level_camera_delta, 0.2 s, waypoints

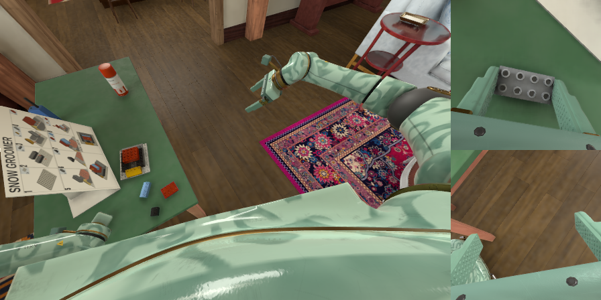R 107 462 493, -63 76 16, 24 0 97, 110. L -482 662 34, -55 81 20, 33 -1 94, 62. Base. Camera 686, 0 88 48, 100 0 0

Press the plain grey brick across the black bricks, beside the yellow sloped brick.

R500500500 L500499499500500500490 B500500500
